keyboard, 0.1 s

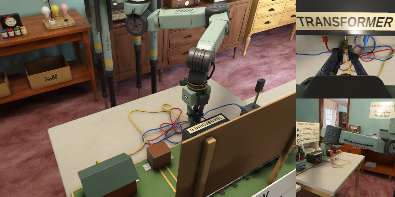R 162 593 642, 2 100 -2, -88 0 -48, 12. Base. Camera 650, 0 61 79, 100 1 0

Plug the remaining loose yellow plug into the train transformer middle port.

> d1 s2 x12
